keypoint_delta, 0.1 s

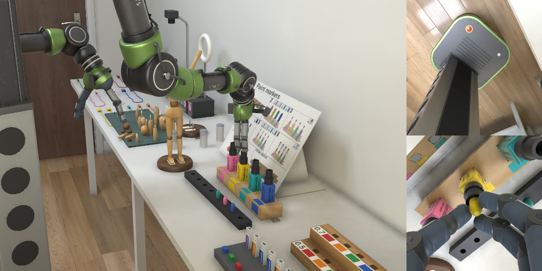R 126 546 1417, 2 100 -5, -24 -4 -97, 3, tips 0 -11 146, 12 13 148, -12 6 146. L -309 454 1424, 0 100 0, 96 0 -28, 126, tips 0 75 145, 12 -74 147, -12 -74 147. Base. Camera 697, 0 34 94, 100 -1 0

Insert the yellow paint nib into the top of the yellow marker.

R500501500501501507497500491t500495500i500504500m500505500 B500500500
